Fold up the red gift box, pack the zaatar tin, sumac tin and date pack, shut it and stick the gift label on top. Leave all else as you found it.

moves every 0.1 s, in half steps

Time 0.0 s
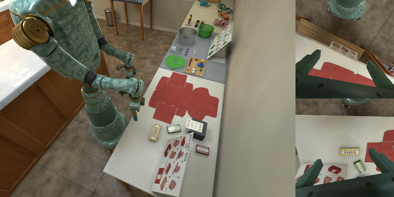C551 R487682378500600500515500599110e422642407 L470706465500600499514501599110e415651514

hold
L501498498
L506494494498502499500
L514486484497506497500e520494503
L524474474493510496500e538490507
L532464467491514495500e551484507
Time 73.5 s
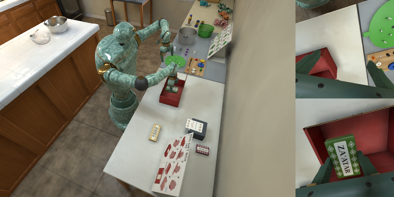C551 R552725461509600497536500593057e492661416 L547704537516598494577491563110e536659612

R499554502
R499580502
R499588502
R499578502
R499560502
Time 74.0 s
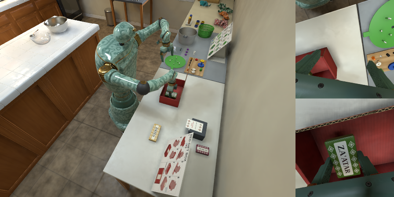C551 R552744461509600497535500593057e494673417 L547704537516598494577491563110e536659612

R499542502
R497532501500500500513
R498516499
hold
hold
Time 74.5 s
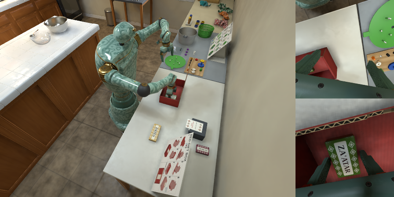C551 R552751461509600497536500593070e495678417 L547704537516598493577491563110e536659612

R499494502
R497472501
R497444501
R496416501
R494404500500500500531
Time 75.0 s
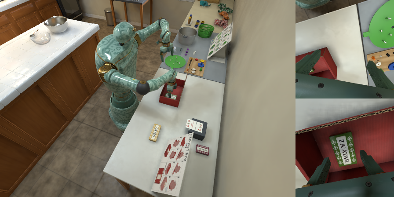C551 R552738461509600497535500593070e494671416 L547704537516598494577491563110e536659612

R481408487499494502500
R467422474497484501500
R450442455497474501500
R437456443496468501500
R431464436496464501500
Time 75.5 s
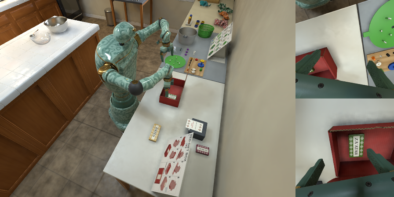C551 R540721451510599496516502599101e484660406 L547704537516598493577491563110e536659612

R429464436496464501500
R429466436495464502500
R429464436493464502500
R428466438494464500500
R431466436496464501500
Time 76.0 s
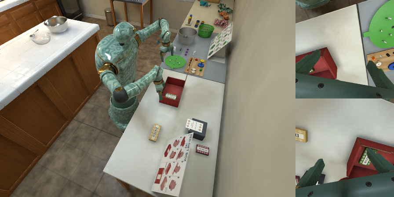C551 R522712435513599495484507598101e464659391 L547704537516598493577491563110e536659612

R432466439495466502500
R439468443495468502500
R452476456496474501500
R468484470497484501500
R484494486497492501500
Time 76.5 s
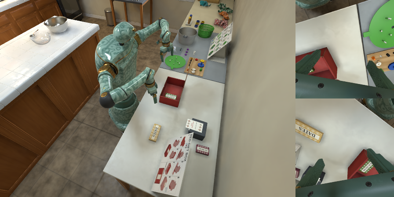C551 R510706424514599496463509592101e446660383 L547704537516598493577491563110e536659612

R493498496
R498500499499500502500
hold
hold
hold
hold
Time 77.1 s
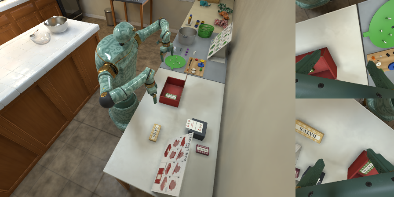C551 R510706424513599495462510592101e445660383 L547704537516598494577491563110e536659612

B501497496
B502488483
B504476466
B506464450
B507455440
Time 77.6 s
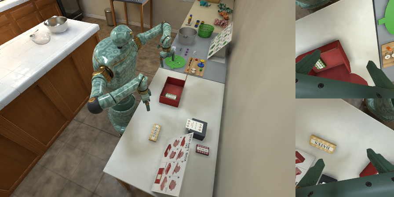C551 R496706404512599493472510596101e431660373 L545704512516598491584492554110e541659594

B508451434
B507452434
B506457441
B506465452
B504477468
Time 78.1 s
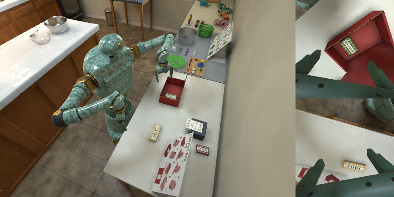C551 R463706371511599492493509599101e392660355 L534704467514598489593491536110e548659546

B502489484
B504491487
B510483475
B515473459
B518464445
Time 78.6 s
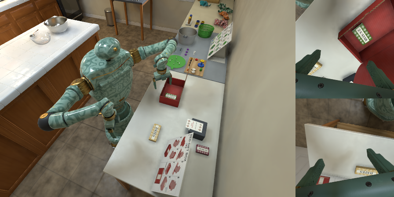C551 R449706357510599490503510599101e377660348 L529704446512598487596491526110e550659524

B520458437
B521457435
B520460439
B518466448
B514474462
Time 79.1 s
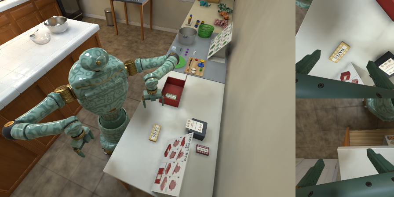C551 R413706332508599489524509597101e340660339 L510704401510598485599491505110e547659473

B508486479
B504494491
B505495491
B509492484
B514487475
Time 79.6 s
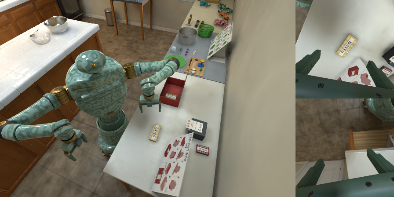C551 R405706327507599488529510595101e330660337 L505704391508598484600491500110e545659458

B518483467
B521480462
R499498502 B523478458
B525477456
B525477456
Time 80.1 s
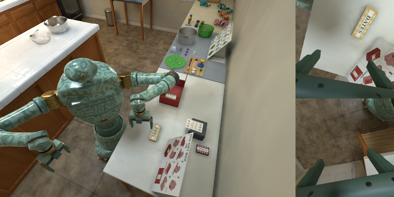C551 R381706313505599487543510590101e310660334 L490704361506598483598491485110e540659424

B524477457
B522479460
B519482466
B516485472
B511490480
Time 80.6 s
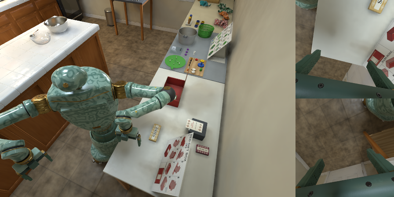C551 R361706304504599487553509584101e291660334 L475704339504598483596491473110e531659392

B506494489
hold
hold
hold
hold
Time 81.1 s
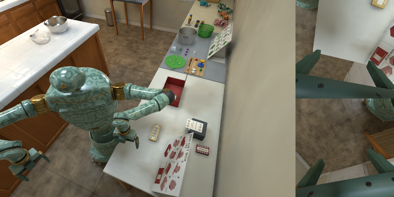C551 R358706303503599487555510583101e288660334 L472704336504598483595491472110e529659387

hold
hold
L520502517
L542504533499500502500
L564506549499500504500
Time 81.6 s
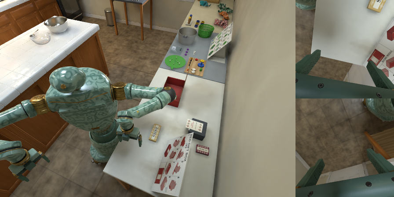C551 R358706303503599487555509583101e288660334 L478705340503598482596492472110e531661393

L578508562499498504500
L585508567499498504500
L587508568499500504500
L586510569501500504500
L588510570501498504500
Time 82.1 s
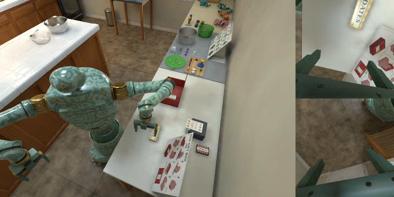C551 R358706303503599487555509583101e288660334 L500707357498598481596496472110e536674425

L589510568
L589510566501498503500e470550593
L591508561501498504500e470544576
L596508554e472538558
L602506541499500502500e479526537
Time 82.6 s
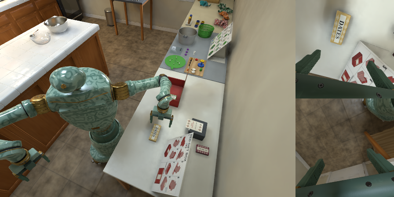C551 R358706303503599487555510583101e288660334 L524710373495598480596500473110e529686448

L606504530e489514520
L610504512e501502496
L611504496e513496475
L609502484e520488460
L608504480e521486452
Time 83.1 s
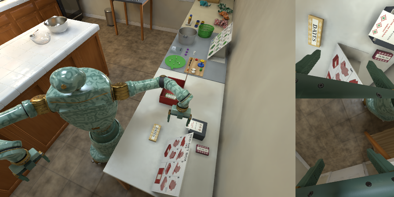C551 R358706303503599486555510583101e288660334 L550711374493598480596501473110e530687446

L608506473e522480446
L606510468
L605514466
L602512461
L598514459
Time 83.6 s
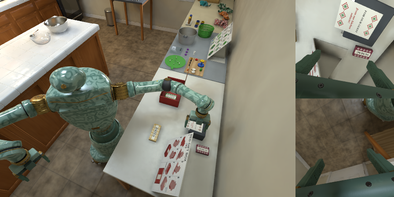C551 R358706303503599486555510583101e288660334 L579714364493598480596501473110e535678430

L593512458
L572510455
L551506456
L528502474
L510500489
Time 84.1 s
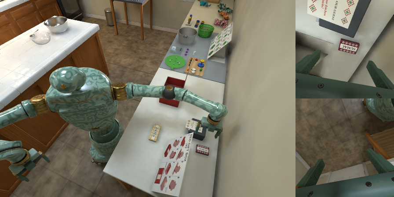C551 R358706303503599487555510583101e288660334 L593717355494598480596501473110e535669405

hold
hold
hold
hold
L500498500
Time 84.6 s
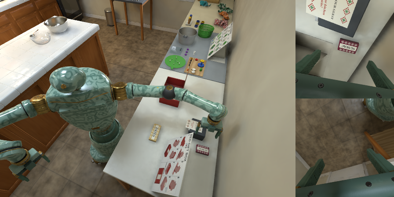C551 R358706303503599487555510583101e288660334 L593717355495598479596500473110e535670405

L501498498
hold
L498498499502500501500
hold
L500498500500500500500
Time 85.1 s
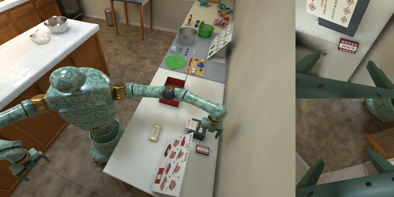C551 R358706303503599486555510583101e288660334 L593716355494598480596500474110e535669404

R500504500 L500504500
R500518500e500520494 L500518500500500500500e504528501
R500536500e499540489 L500536500e506558500
R499550497502500501500e498554487 L501552498502500501500e508574501
R501554496e498556487 L501556498e507574504
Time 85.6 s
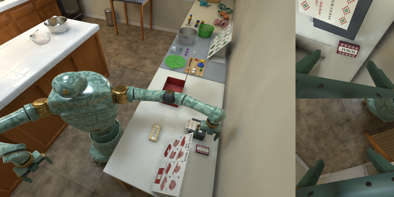C551 R358715303503599487555509583101e288667332 L593725354494598481596501473110e536679404

R500556500e496556486 L499554502e506572506
R499548502e496552488 L499546504e506564506
R499540502e497546490 L499538502e504554506
R499532502e497540490 L499532502e505550504
R499522504e496536492 L499520502498500499500e504548501
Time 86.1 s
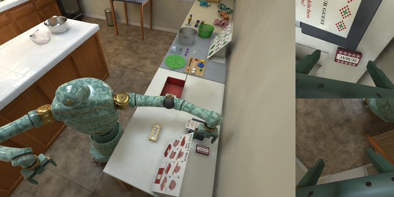C551 R358726303503599487555509583101e287680329 L593737354494598481596500473110e538695406

R499508504498500499500e497520497 L499506502e502530501
hold
hold
hold
hold
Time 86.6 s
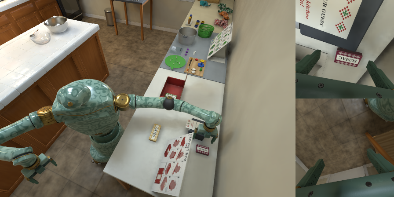C551 R358726303503599486555510583101e287683328 L593737355495598480596500474110e538699406

L505514474500502500500
L509530450500504500500
L507548443500504500500
L503556459
L503554480500502500500
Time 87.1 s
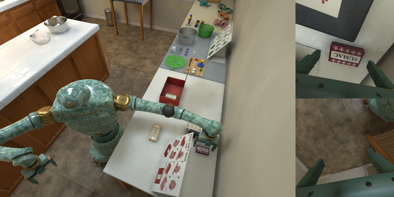C551 R358727303503599486555510583101e287683328 L595747344494598480596500471110e537702393

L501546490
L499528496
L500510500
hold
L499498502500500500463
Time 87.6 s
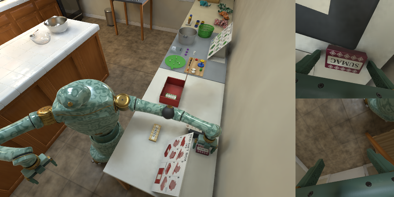C551 R358726303503599486555510583101e287683328 L595752344493598480596501471104e536704391

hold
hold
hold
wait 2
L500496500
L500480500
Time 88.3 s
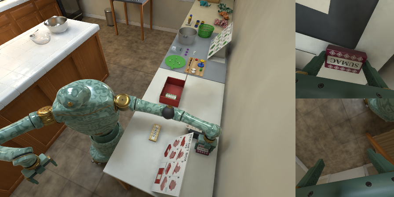C551 R358727303503599486555510583101e287683328 L595752344493598480596501471084e536704391

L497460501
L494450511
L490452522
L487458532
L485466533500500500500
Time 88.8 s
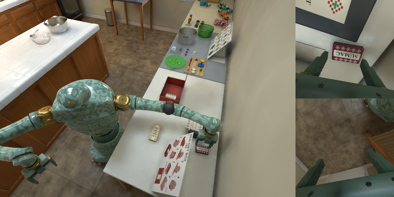C551 R358726303503599486555510583101e287683328 L593740348494598480596500471073e537701398

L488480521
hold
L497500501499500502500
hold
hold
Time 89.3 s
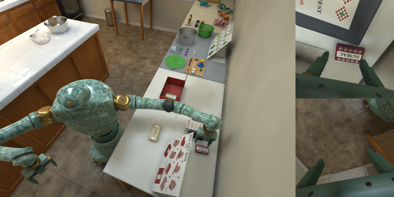C551 R358727303503599486555510583101e287683328 L592739350494598480596500471073e538700403

L499498502500500500537
hold
hold
hold
L501504496500498500500
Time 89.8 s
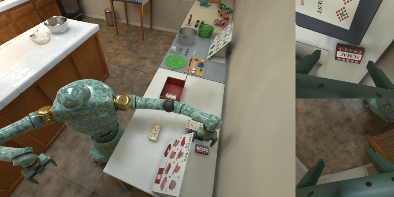C551 R358726303503599486555510583101e287683328 L592739350494598480596500471110e538700403

L510520482500492500500
L516536472500488500500
L510546476500490500500
L505548487
L502544494
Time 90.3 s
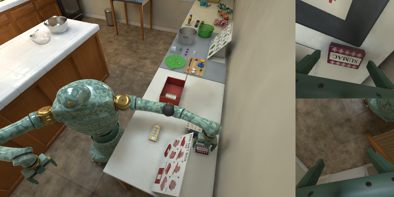C551 R358726303503599486555510583101e287683328 L594749345495598480597501477110e537703396

L501534496
L500518500
hold
L499498502
L498498499501500498460
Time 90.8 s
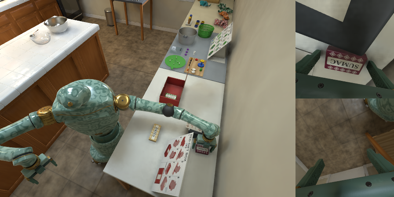C551 R358726303503599486555510583101e287683328 L594753345495598480597500478104e537705396

L500500500501500498460
L499498502500500500476
hold
L500498500
hold
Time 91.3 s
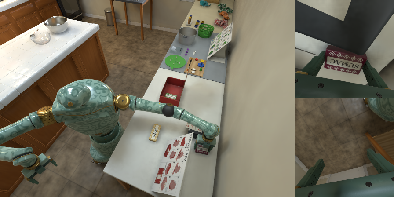C551 R358727303503599486555510583101e287683328 L594753345495598480597500478084e537705396

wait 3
L499498502
hold
hold
L499496502
L499480502
L499460504
L495450509
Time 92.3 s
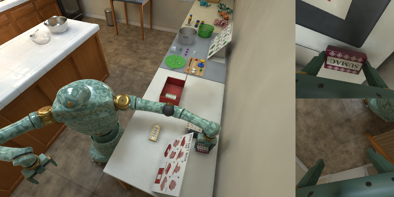C551 R358727303503599486555510583101e287683328 L594747345495598480597500477084e537704397

L493450515
L489454526
L485460531
L488474523
L494490511
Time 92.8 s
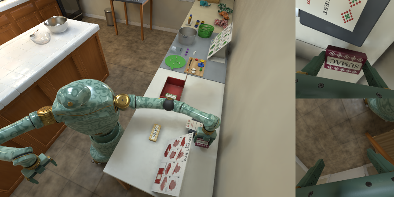C551 R358726303503599486555510583101e287683328 L591738351496598480597500477084e538700405

hold
hold
R499498502
R499488502e499490504 L499488502498500499500e499492502
R499472504e499474508 L499470502e496482499
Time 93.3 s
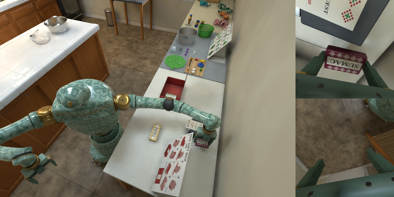C551 R358725303503599486555510583101e287682329 L592737351495598479597500477084e538700405

R499454504498500499500e501458511 L499452504498500499500e496468494
R499444504e502452511 L499444504e493462489
R499446502e502450511 L499446502e494460487
R500456500e503456510 L500456500e494464487
R500466500e501464509 L500466500e493468489
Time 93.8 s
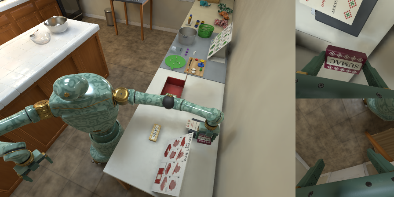C551 R358712304504599486555510583101e288670332 L591724351495598479597500478084e537691403

R500464500e503462510 L500462500e492464487
R500462500e504460508 L498462499e491460484
R498474499e504464508 L498472499e490462486
R499490497502500501500 L498490499502500501500e493482489
L500500500
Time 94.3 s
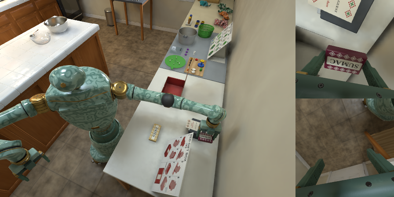C551 R358706303503599487555509583101e288661333 L591718351495598480597500477084e534682399

hold
hold
hold
hold
Le501492509
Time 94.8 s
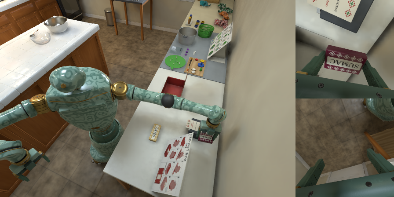C551 R358706303503599487555509583101e288662333 L591718351495598480597500477084e534682399

Le504484514
hold
Le502486511
Le502482513
hold
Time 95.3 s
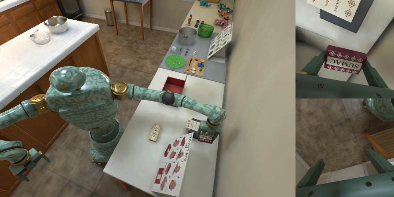C551 R358706303503599487555509583101e288662333 L591718351495598480597500477084e535679402

Le502482507
hold
Le499486508
Le499486508
Le500482506
